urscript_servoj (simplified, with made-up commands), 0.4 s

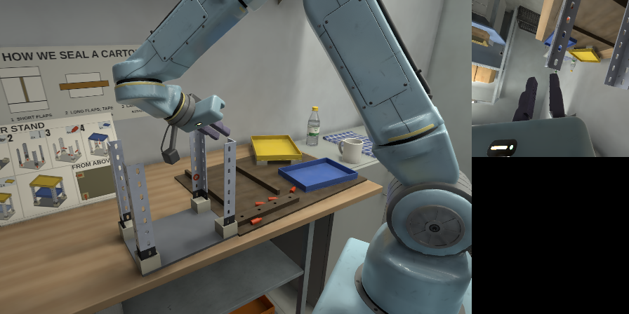R joints -7 27 13 105 -77 111 79, 468 -1 285, -28 -73 -62, 91 0 -42, 22. Torso joints 578. Base. Camera 90 480 480, 52 -77 -38, -83 -56 -1
servoj([-0.1211, 0.4641, 0.2300, 1.8271, -1.3485, 1.9368, 1.3840])
rq_move(179)
set_torso([0.578])
set_base([0.000, 0.000, 0.0000])

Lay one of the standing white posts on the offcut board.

servoj([-0.1006, 0.5159, 0.2801, 1.8394, -1.2789, 1.8326, 1.8050])
set_base([0.000, 0.000, 0.0004])
